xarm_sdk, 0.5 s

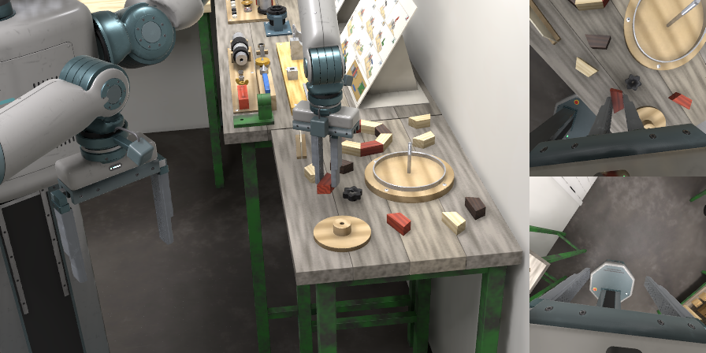R 442 -8 1080, 0 0 -100, 0 -100 0, 128. L 196 571 860, 0 0 -100, 88 48 0, 25. Base. Camera 1359 -376 1760, -71 48 -51, 59 81 -6
right.set_servo_cartesian([442.0, -7.9, 1080.0, 179.9, 0.1, 0.0])
right.set_gripper_position(850)
left.set_servo_cartesian([195.9, 570.7, 860.1, 180.0, 0.0, 118.6])
left.set_gripper_position(165)
base.move(0.0, 0.0, 0.0)

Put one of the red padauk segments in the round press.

right.set_servo_cartesian([442.3, -8.1, 1079.9, 179.9, 0.1, 0.0])
left.set_servo_cartesian([194.6, 681.3, 890.9, 179.9, -0.3, 87.4])
left.set_gripper_position(3)
base.move(0.0, -0.1, 0.0)
